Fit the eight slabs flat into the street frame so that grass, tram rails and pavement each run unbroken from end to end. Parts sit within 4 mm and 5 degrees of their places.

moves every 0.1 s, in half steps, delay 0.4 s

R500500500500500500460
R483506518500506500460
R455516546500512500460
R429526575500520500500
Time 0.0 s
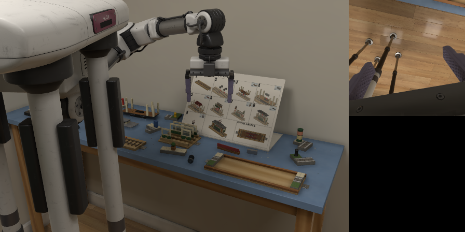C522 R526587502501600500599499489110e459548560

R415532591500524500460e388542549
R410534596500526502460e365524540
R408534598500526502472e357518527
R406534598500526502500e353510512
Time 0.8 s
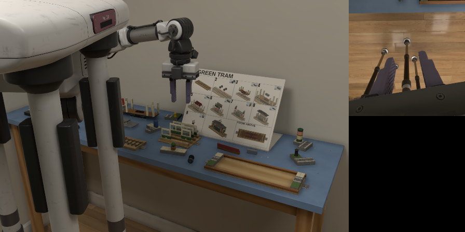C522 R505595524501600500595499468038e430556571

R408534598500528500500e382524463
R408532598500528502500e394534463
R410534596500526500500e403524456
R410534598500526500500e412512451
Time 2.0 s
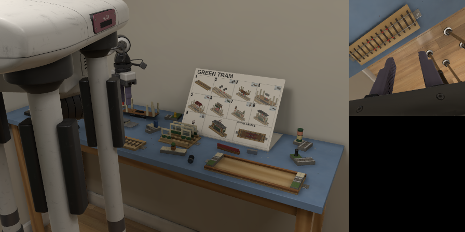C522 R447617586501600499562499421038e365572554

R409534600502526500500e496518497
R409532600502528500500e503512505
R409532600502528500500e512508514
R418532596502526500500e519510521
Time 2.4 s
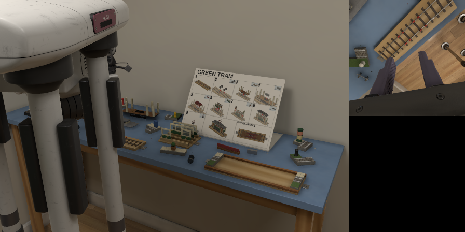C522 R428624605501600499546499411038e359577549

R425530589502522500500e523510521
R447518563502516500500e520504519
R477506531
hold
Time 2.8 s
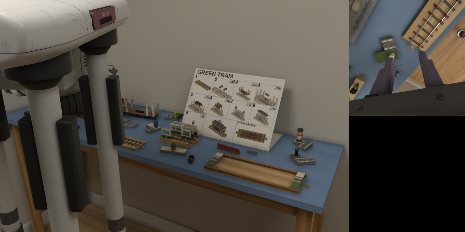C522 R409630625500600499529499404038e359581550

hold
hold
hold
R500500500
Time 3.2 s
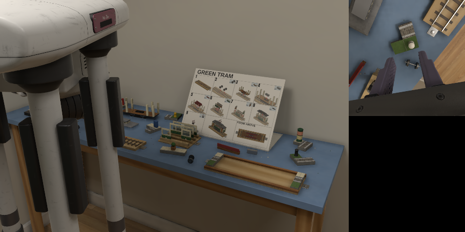C522 R400634635500600499520499402038e363582553

R502500500
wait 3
R493528495500496500500
R486558488500492500500
R480580485500488500500
R484578488500488500500e486536484
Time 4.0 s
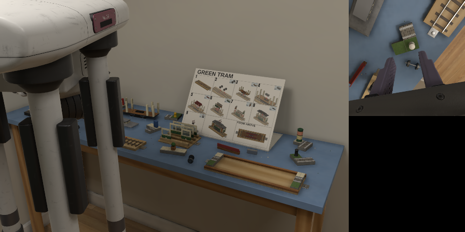C522 R401634635500600500520500402038e363582553

R489578492500490500500e492536487
R495574495500496500490e497534492
R498564498500498500500e501534494
R498548500e504522501
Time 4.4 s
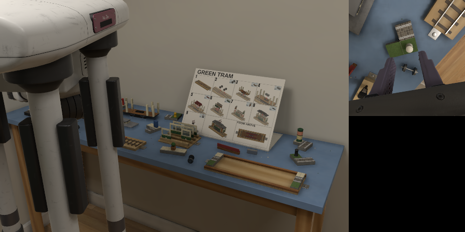C522 R398645633500600500526500403038e361587551

R500528500
hold
hold
hold
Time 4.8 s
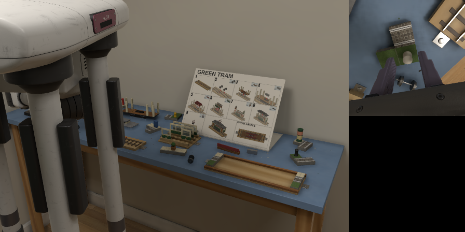C522 R397659632500600500529500404030e360594550

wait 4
R498500500
hold
hold
hold
R500500500500500500472
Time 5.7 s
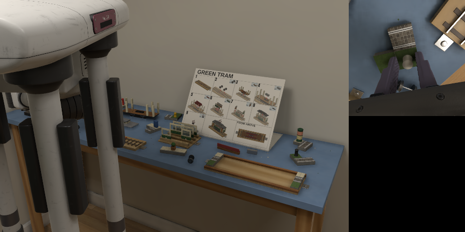C522 R397661632500600500529500404028e361595550

hold
hold
hold
hold
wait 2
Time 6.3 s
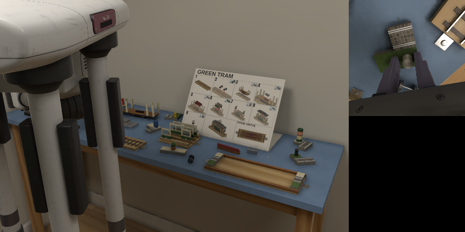C522 R397661632500600500529500404024e360596549

hold
R500462500
R500422500
R505392497502498500500e492446501
R518392488500494500500e494446499
R545406470500492500500e496452501
R574428450498490500500e496470497
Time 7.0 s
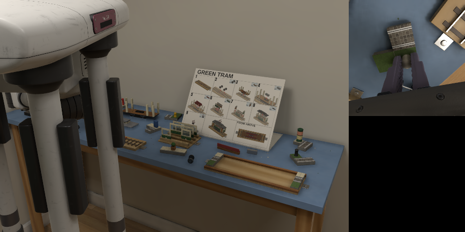C522 R397661632500600500529500404014e360595549

R596458433498488502500e498482500
R609474426500486500500e503486505
R616494421498486500500
R616496421498484500500
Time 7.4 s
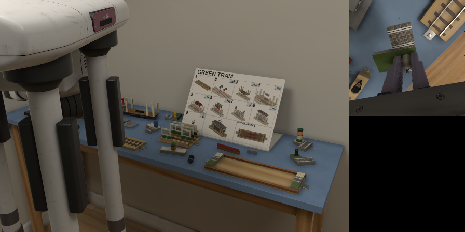C522 R399640631500600501532500405014e359585549

R616500421498484500500
R616500421500486500500e532504529
R616502421500486500500e540498534
R616502421500486500500e549492539
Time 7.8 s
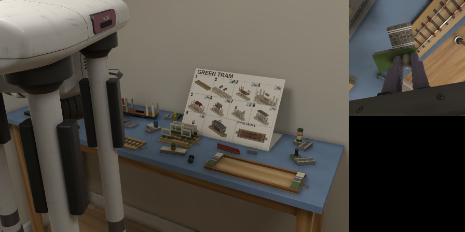C522 R421632615499600501541501409014e359582550

R616500421498486500500
R616498421500486500500
R616500421500486498500
R616500421500486498500e586498546
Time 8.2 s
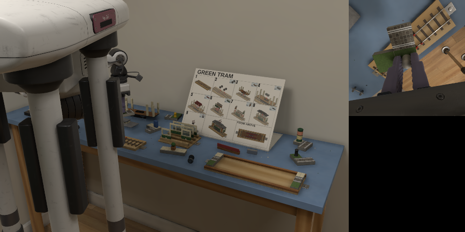C522 R441632602499600500549501413014e366583556

R614500423500486500500e597494544
R614500423500486500500e606490539
R616500423500484500500e614492534
R616500423500484498500e619494527
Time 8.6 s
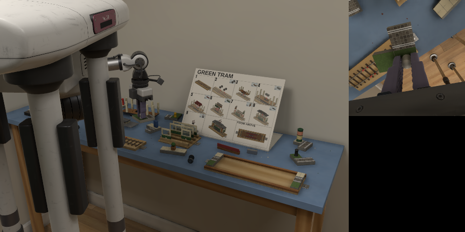C522 R467632584499600501558501419014e380582565

R616500423500486500500e627496520
R614500421500486500500e624496511
R614500421500486500500e629496502
R616500423500486498500e628494492
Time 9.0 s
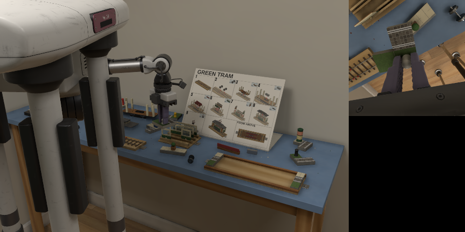C522 R487632570499600500565501424014e401581573

R616498423500486498500e630492482
R616500421500486498500e627498473
R616500421500486498500e631498462
R616506423500486498500e626500453
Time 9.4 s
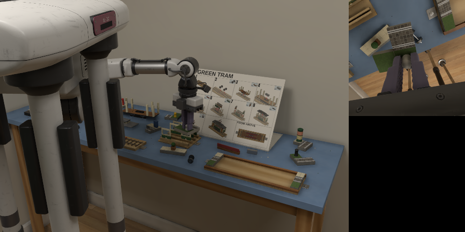C522 R513633553499600500573501432014e427580575

R609520426500486498500e612508449
R600532433500486498500e598514447
R578552448500488500500e577524454
R558566464500490500500e556534461
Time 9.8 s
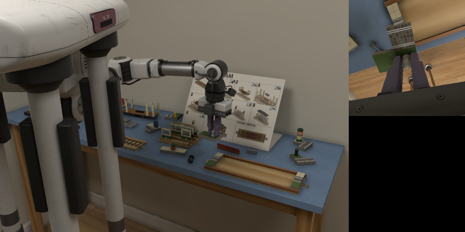C522 R534632539499600500579501438014e453579570

R531578482e529540478
R513578494500496498500e509536491
R502554500e500530498
Re496512501
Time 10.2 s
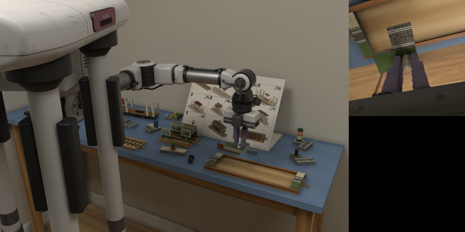C522 R556638523499600500585501447014e474581559

R500500500
hold
hold
R500502502
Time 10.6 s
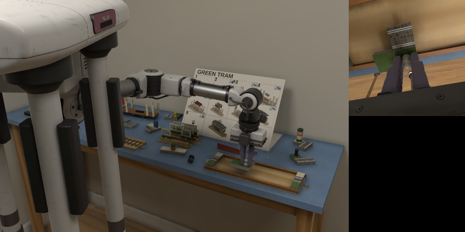C522 R560653521500600500587500450014e477588556

R502506502500500498500
R501510504
R501512504
R502510502
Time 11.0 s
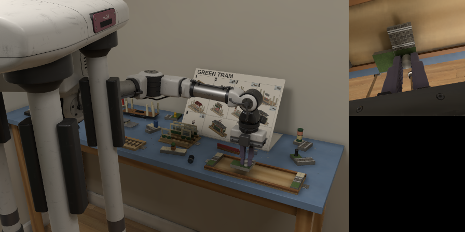C522 R560653521500600500586500450014e477588556

R500510500
R500510500
R500512500
R500512500
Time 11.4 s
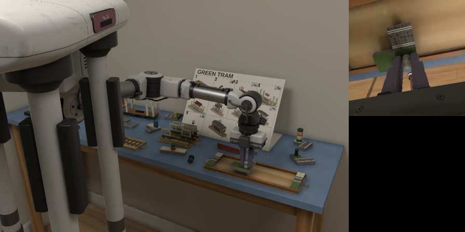C522 R561654521501600500586500450014e477590556

R500512500
R500510500500500498500
R500510500
R500510500
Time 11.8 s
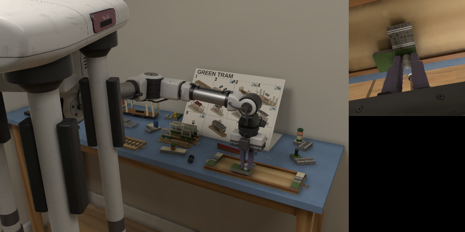C522 R561657522501600500586499450014e477591556

R500508500
hold
hold
R500500500
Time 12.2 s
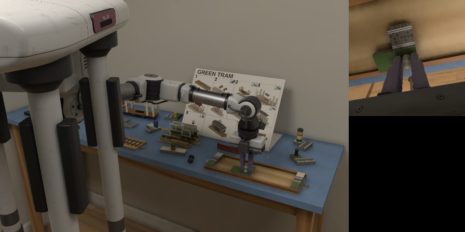C522 R561659521502600500586499450014e477592556

hold
hold
hold
R500500500500500500511
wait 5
R500468500500500500515
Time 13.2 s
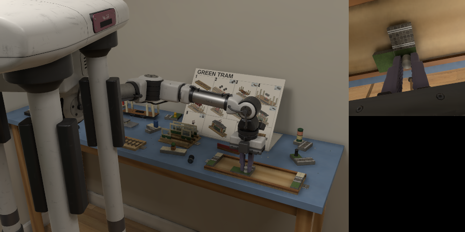C522 R561659521502600500586499450019e477593556

R495434503
R482408514500498500500e486454516
R462412527500494502500e466452528
R437428548500492502500e435462544
R415452563500492502500e412476552
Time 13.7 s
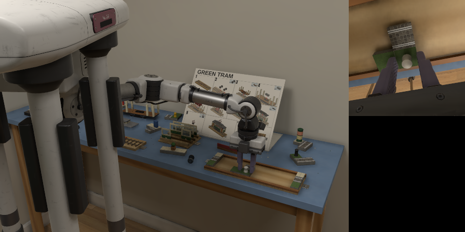C522 R561658521501600500586499450039e477592556

R401476573500492502500e396488554
R396490576500490502500
R394502578500490502500
R394504580500492502500e380504534
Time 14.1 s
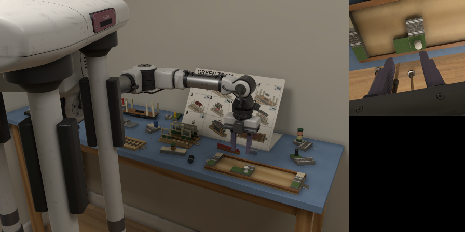C522 R556642525501600500588499452040e470583561

R394504580500492502500e377504525
R394504578500492502500e376500517
R394504576500492502500e380500509
R396506576500490502500e385504500
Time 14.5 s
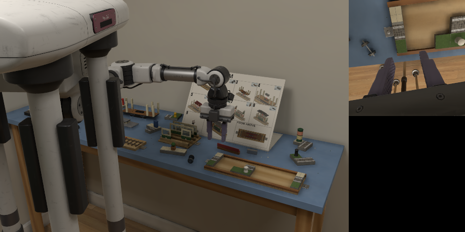C522 R534638541501600500591499458040e448583571

R405504572500492502500e398506494
R421500560500492500500e417502490
R451502536e447496493
R480504513e478498497
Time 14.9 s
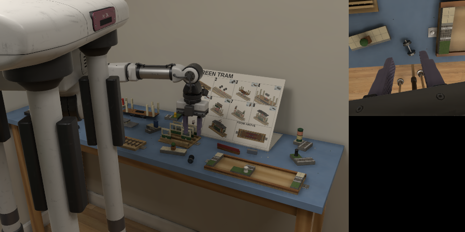C522 R513638557501600500593500463040e424583575

Re500496500
hold
hold
R502532502
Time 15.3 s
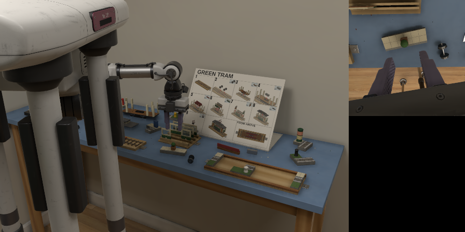C522 R497639569500600500595500468040e406584574

R501564504
R502584502
R502580502500502500490
R500570500e505532497
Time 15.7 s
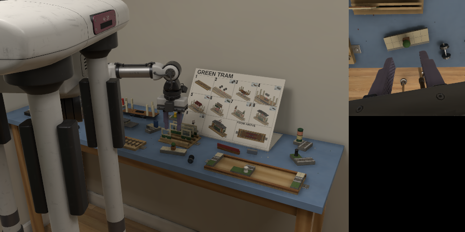C522 R496639569500600500595500468040e406583574

R500554500e500518498
R500530500e502510498
hold
R500500500
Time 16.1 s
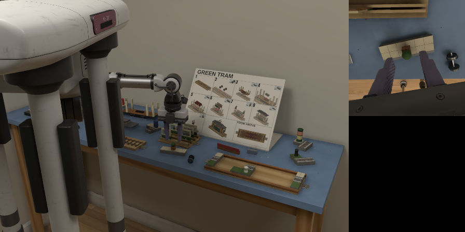C522 R497653570500600500595500468040e407591573

hold
hold
hold
hold
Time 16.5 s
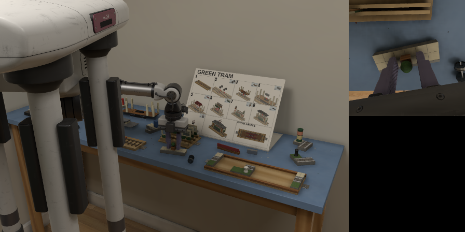C522 R497660570500600500594500467030e407594573

R500500500500500500470
hold
hold
hold
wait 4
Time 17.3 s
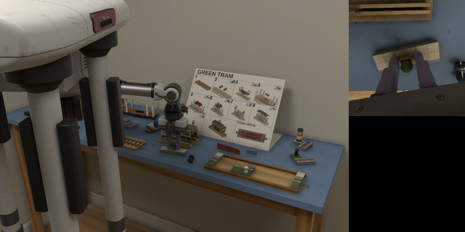C522 R497661570500600500594500467019e407594573

R500466500
R500432500
R502406500500496500500e503454505
R503402494500490502500e507450505
R513404476500484502500e517448506
R524416455500478500500e531458506
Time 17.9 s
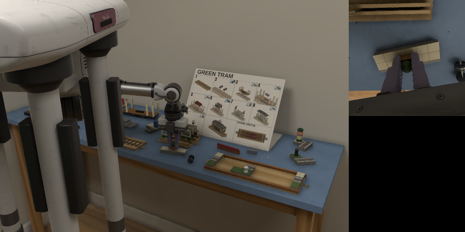C522 R497659570500600500594500467015e407593573

R537442438500474500500
R540468433500476500500
R527492453500484500500
R511498481
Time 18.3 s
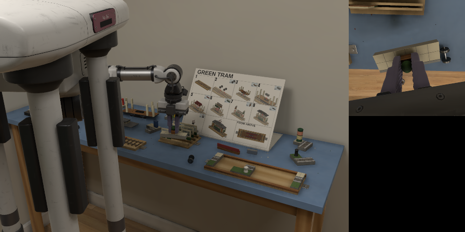C522 R498640568500600500596500473015e408584574

hold
hold
hold
B500499499
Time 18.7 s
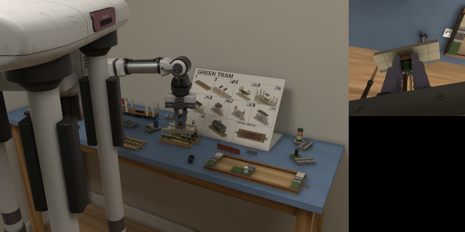C522 R505632556500600501599500488015e417580575

B504496492
B510488479
R502500500 B517479463
B523470449
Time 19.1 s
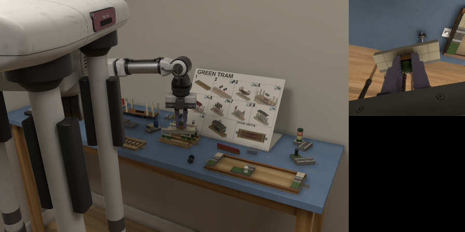C522 R505632556500600500599500489015e417580575

B528463438
B531458430
B532457427
B531458428
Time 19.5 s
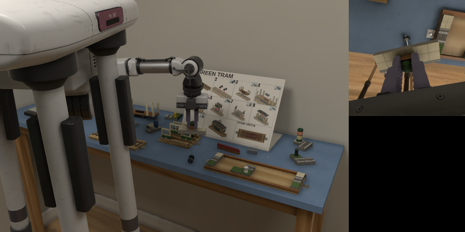C522 R519632554500600500598500482015e428580578

B528461434
B525466443
B520474455
B513483470
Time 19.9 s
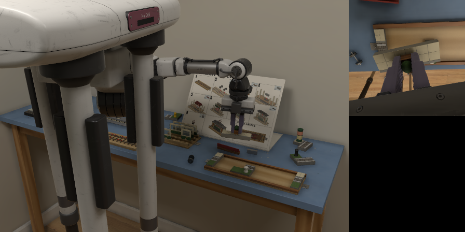C522 R560632541500600500593500464015e474580582

B506492486
hold
hold
hold
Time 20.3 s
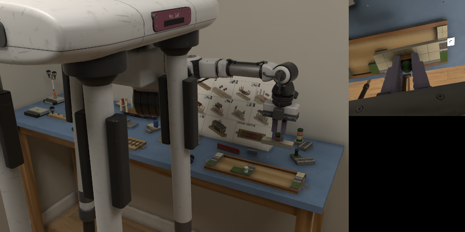C522 R590632526500600500587501450015e514580578

hold
hold
hold
hold
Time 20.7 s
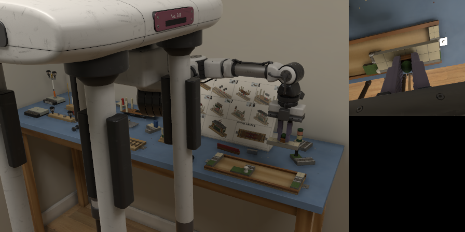C522 R592632524500600500586500449015e519580577

R502526498
R503554496
R503574494
R503574496498502498500
R502572498e498534498
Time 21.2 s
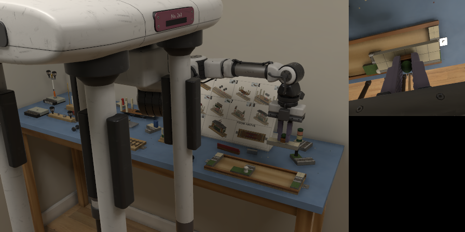C522 R592632524500600500586500449015e519580577

R502566498e498528498
R500542500
R500516500
hold
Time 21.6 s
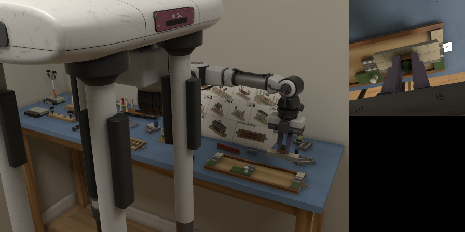C522 R593644523500600500586500449015e520587577

hold
hold
R500500500
R500504500
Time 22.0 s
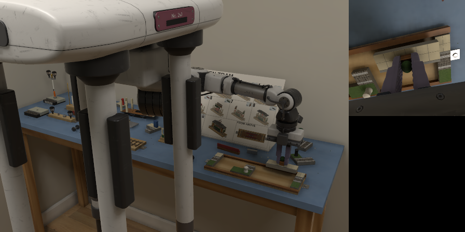C522 R593654523501600500585499448015e519591577

R498508500
R498512500
R500512500
R500512500
R500510500
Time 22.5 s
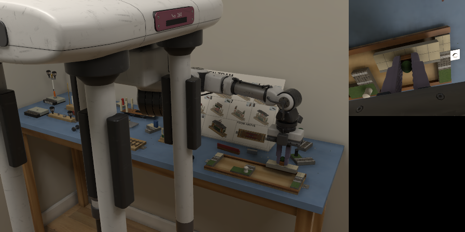C522 R593654523501600500585499448015e519591577

R500512500
R500512500
R500512500
R500510500
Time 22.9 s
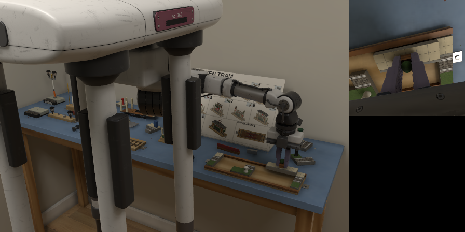C522 R593656523501600500585499448015e519593576

R500508500
hold
R500504500
hold
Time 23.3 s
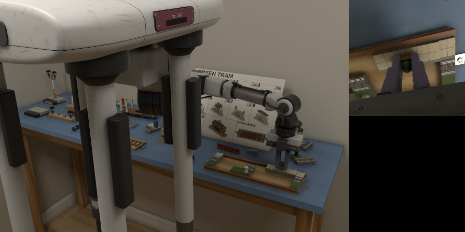C522 R593659523501600500585499448015e519594576

hold
R500500500
hold
hold
hold
R500500500500500500511
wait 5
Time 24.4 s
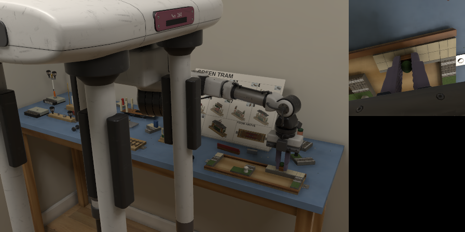C522 R593659523501600500586499448015e519595576

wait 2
R500470500500500500510
R502438502
R511414510502498500500
R523414521500494500500e512452500
R549430543500492500500e514456498
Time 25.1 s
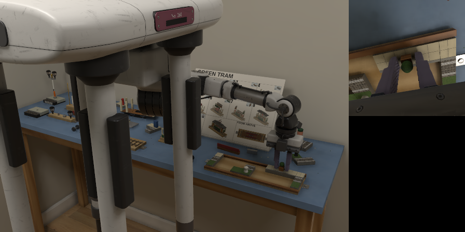C522 R593659523501600500586499448026e519595576

R568452564500492500500e521470493
R582476576500492500500e536484485
R588492581500492500500e539492483
R582500576500492500500e543494480
